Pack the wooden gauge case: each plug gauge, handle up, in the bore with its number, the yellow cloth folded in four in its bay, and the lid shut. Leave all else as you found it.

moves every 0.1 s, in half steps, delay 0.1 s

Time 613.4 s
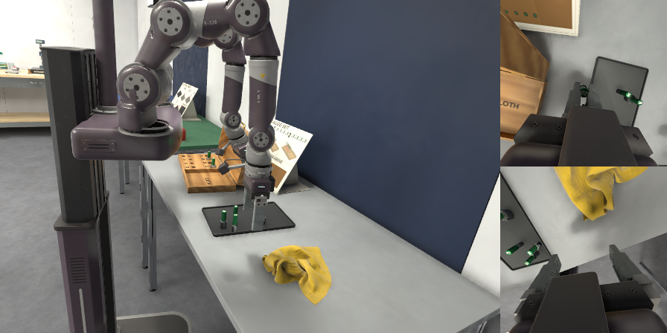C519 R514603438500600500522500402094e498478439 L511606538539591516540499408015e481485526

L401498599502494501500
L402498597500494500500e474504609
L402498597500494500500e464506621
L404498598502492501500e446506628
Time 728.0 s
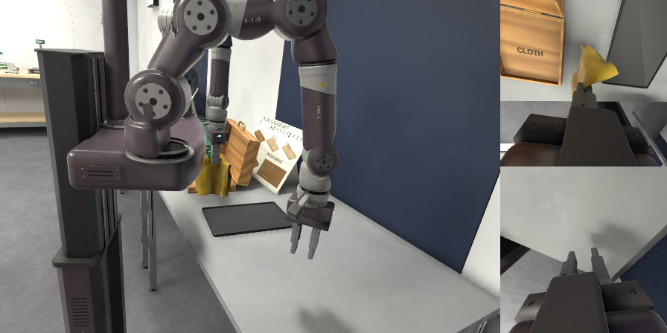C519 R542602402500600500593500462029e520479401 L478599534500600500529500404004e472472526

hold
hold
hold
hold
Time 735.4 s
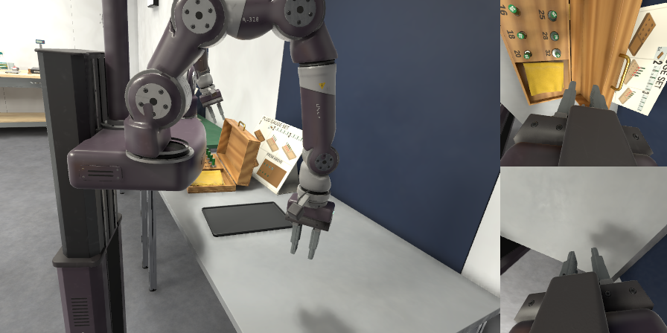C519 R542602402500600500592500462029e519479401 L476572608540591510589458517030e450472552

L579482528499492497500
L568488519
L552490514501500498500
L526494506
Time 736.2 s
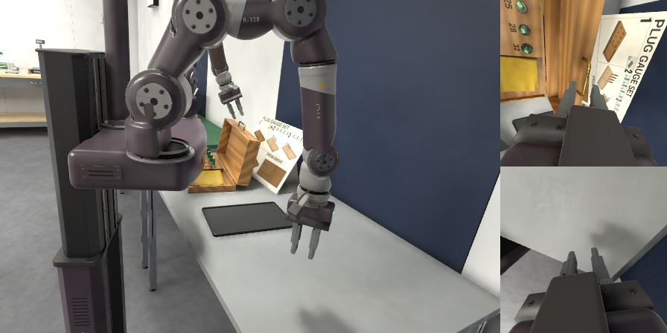C519 R542602402500600500592500462029e519479401 L495568616542590513586456526030e460474554

hold
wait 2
L507512500
L518526501
L523534504
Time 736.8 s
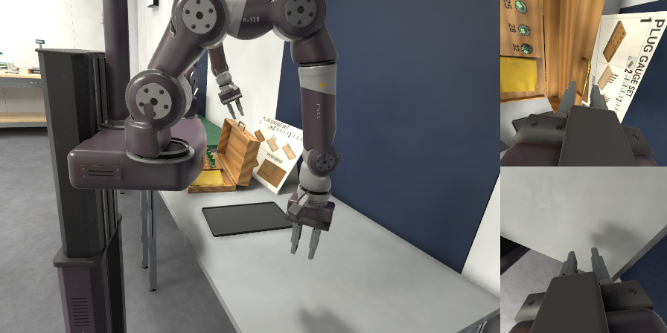C519 R542602402500600500592500462029e519479401 L496569616542590513586456526030e461475554

L520536505
L517532503
L512526500
L505514499
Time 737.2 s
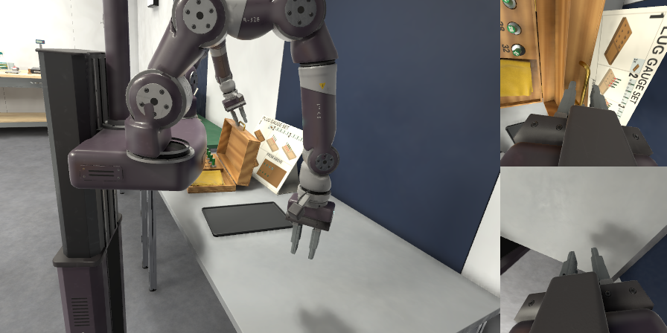C519 R542602402500600500593500462029e519479401 L500577617542590512586456526030e464481557

hold
L501502498500500500477
hold
hold
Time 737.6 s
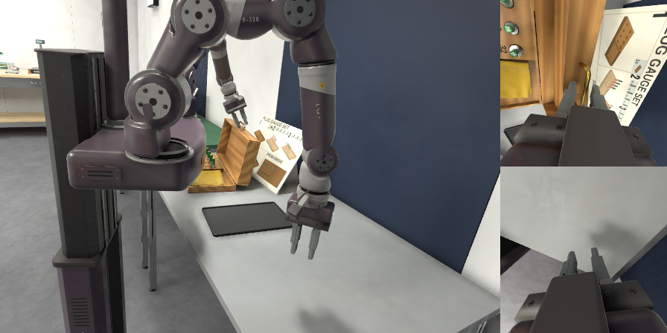C519 R542602402500600500593500462029e519479401 L501578617542590513586456526029e464482558

hold
hold
R497498498
L483496493
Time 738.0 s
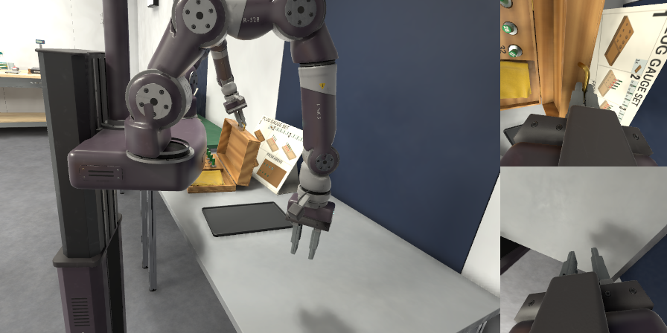C519 R542602402500600500592500462029e519479401 L502578617542590513586456526008e464482558

L461492487499498502500
L434490478498498503500
L413490470499500506500
L401494467496500507500
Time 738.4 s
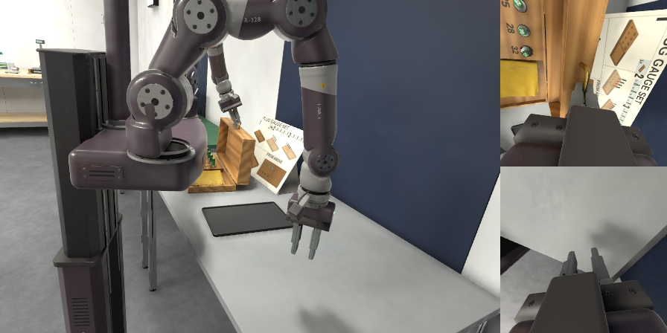C519 R542602402500600500592500462029e519479401 L493576615541590513587457526008e461479557

L397502465495500509500
L399512466497500510500
L401518467498500508500
L404528469498500508500
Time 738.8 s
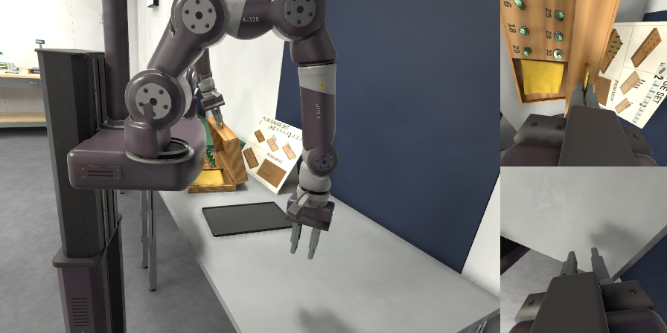C519 R542602402500600500593500462029e519479401 L472578608536593511589462527008e451474554

L406536470498500508500
L411544471499500509500
L412552472499500509500
L420558474498502508500
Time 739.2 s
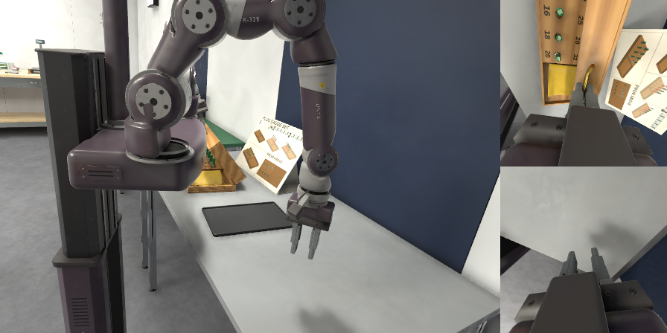C519 R542602402500600500592500462029e519479401 L454586603532594510590467528008e442476554

L426566475498502508500
L434572478499502509500
L439578481499502509500
L450580482499502509500
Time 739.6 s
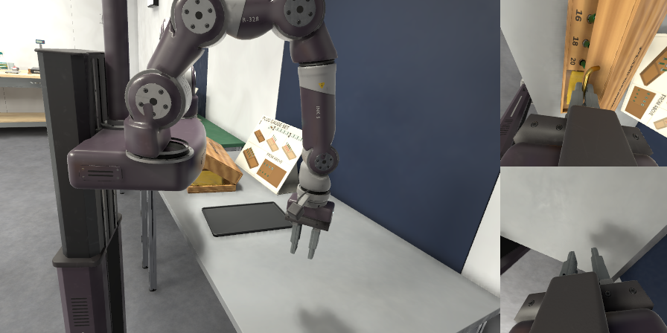C519 R542602402500600500592500462029e519479401 L439601598527596508592472529008e433485557

L457582486499500509500
L468572488498500508500
L477556491499502506500
L485534494
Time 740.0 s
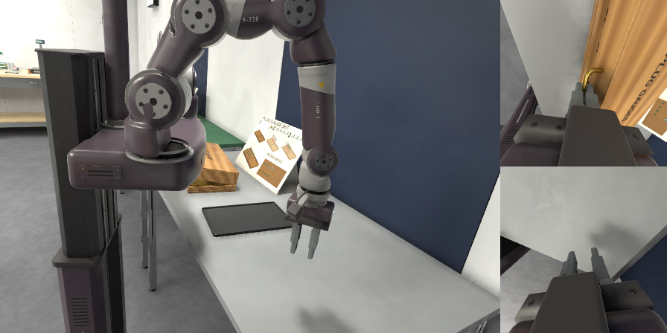C519 R542602402500600500592500462029e519479401 L431618596522597506593477530008e427499561

hold
hold
hold
L497496498
L495500497
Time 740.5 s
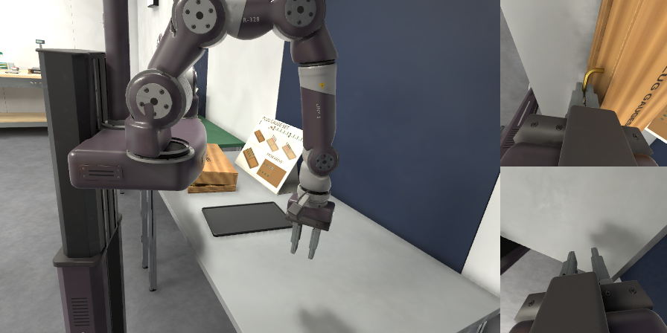C519 R542602402500600500592500462029e519479400 L430622595521597506593478529008e426503562

L495504497
L495506497
L495508497501502503500
L495508497
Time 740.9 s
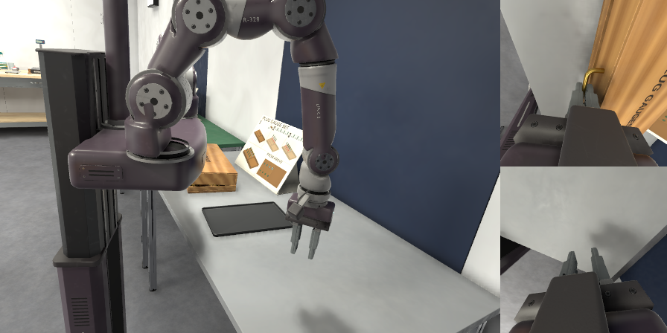C519 R542602402500600500592500462029e519479401 L429624595521598506593478530008e426505562

L495506497
L495506497
L495506497
L495506497
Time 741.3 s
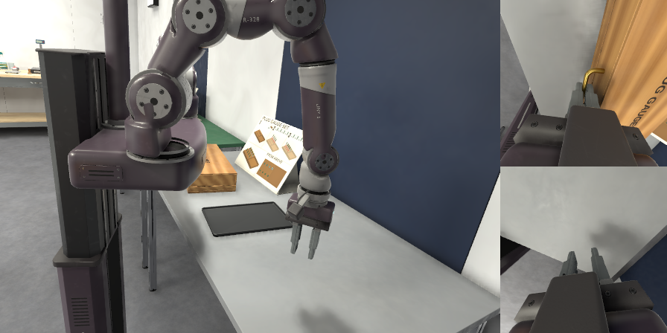C519 R542602402500600500592500462029e519479401 L429626595521598506593479529008e426507563

L499498497500500500500
L497498498
hold
hold
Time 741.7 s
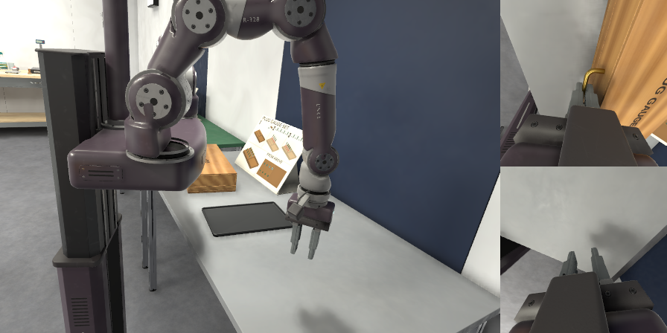C519 R542602402500600500593500462029e519479401 L429627595521598506593478530008e426508563

hold
hold
L497498498502502501500
L495496497502502501503
L491494495502502501510
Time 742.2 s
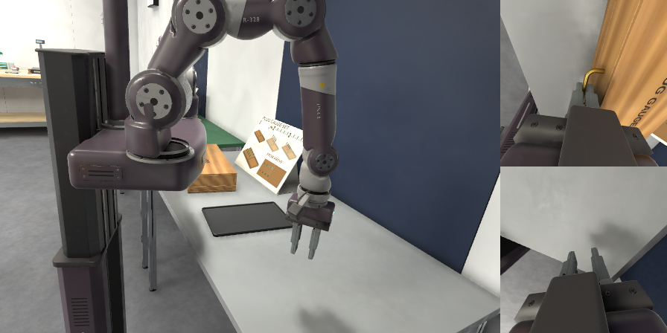C519 R542602402500600500592500462029e519479401 L429627595521598506593478530008e426508563

L491492495
L493490496
L491474495
L489452496500500500516
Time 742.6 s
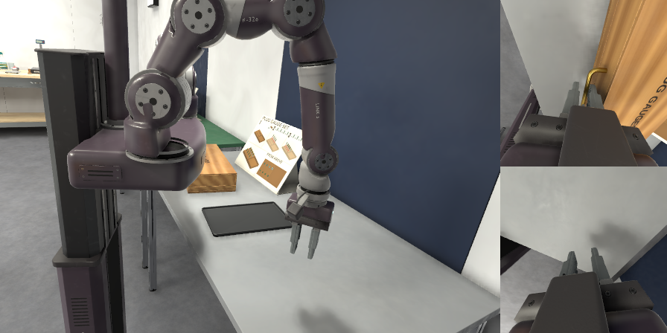C519 R542602402500600500592500462029e519479401 L427625594520598507593478529019e425507562

L487428495
L491414495500500500540
L499408497
L507412500498502499530
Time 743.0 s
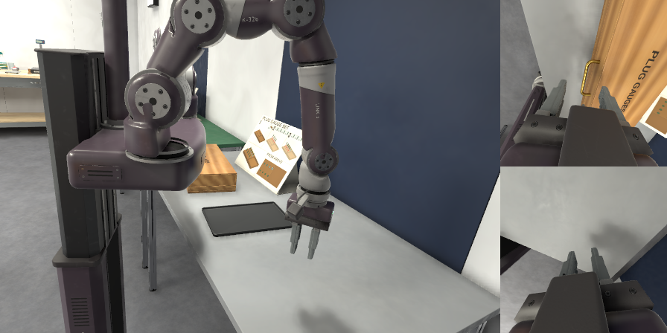C519 R542602402500600500592500462029e519479401 L425610594520598507593479529075e424495559

L512428500
L509448501
L504472500
L501488498500500500500
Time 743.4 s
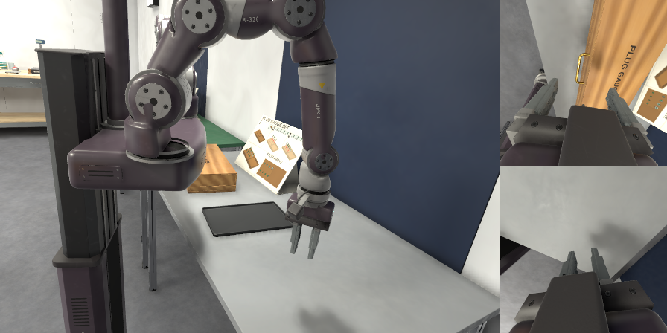C519 R542602402500600500593500462029e519479401 L427597594520598507593479529094e427483555

hold
L501498498
hold
hold
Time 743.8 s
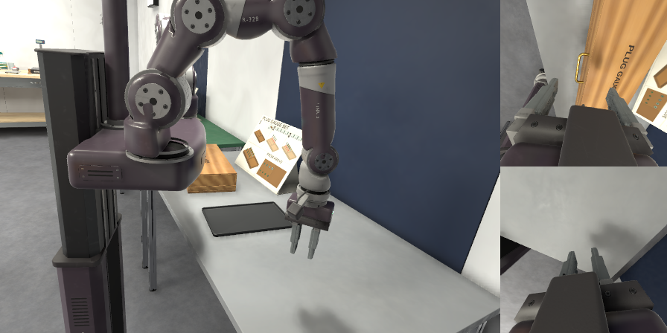C519 R542602402500600500592500462029e519479401 L427597594520598507593479529094e427482554

hold
hold
hold
hold
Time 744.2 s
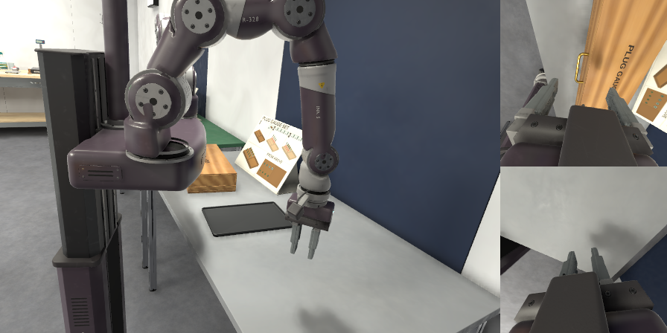C519 R542602402500600500592500462029e519479401 L427597594520598507593479529094e427482554

hold
hold
hold
hold
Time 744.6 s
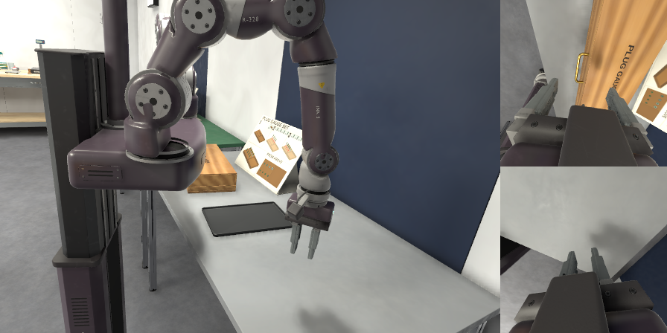C519 R542602402500600500592500462029e519479401 L427597594520598506593479529094e427482554

done
